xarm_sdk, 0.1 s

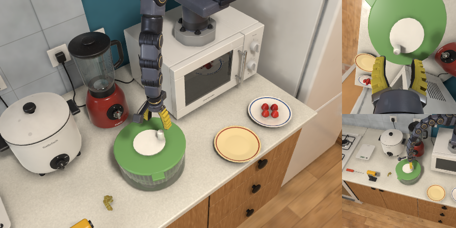R 362 251 234, 0 -1 -100, 34 -94 1, 54. Camera 697 859 992, -37 -58 -73, -80 59 -6
arm.set_servo_cartesian([362.3, 251.0, 234.1, 179.6, -0.1, 20.1])
arm.set_gripper_position(520)

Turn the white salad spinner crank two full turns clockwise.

arm.set_servo_cartesian([360.7, 253.7, 220.1, 179.6, -0.1, 20.0])
arm.set_gripper_position(472)
